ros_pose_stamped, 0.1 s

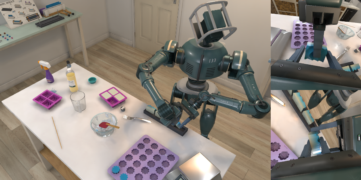R 479 -66 1067, -51 21 -83, -65 54 54, 28. L 473 -59 1064, 64 -55 -54, -65 -76 1, 73. Base. Camera 1369 39 2053, -71 -27 -65, -34 94 -2
right_pose: {position: {x: 0.4785, y: -0.0658, z: 1.0668}, orientation: {x: 0.426, y: -0.857, z: -0.218, w: 0.191}}
right_gripper: {position: 0.0277}
left_pose: {position: {x: 0.4735, y: -0.0594, z: 1.0644}, orientation: {x: 0.823, y: -0.300, z: 0.450, w: 0.172}}
left_gripper: {position: 0.0731}
base: {forward: 0.0000, left: 0.0000, turn_left: 0.000}

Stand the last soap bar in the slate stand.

right_pose: {position: {x: 0.4785, y: -0.0656, z: 1.0674}, orientation: {x: 0.426, y: -0.857, z: -0.219, w: 0.191}}
right_gripper: {position: 0.0236}
left_pose: {position: {x: 0.4647, y: -0.0517, z: 1.0710}, orientation: {x: 0.825, y: -0.301, z: 0.447, w: 0.171}}
left_gripper: {position: 0.0811}
base: {forward: 0.0000, left: -0.0001, turn_left: 0.000}
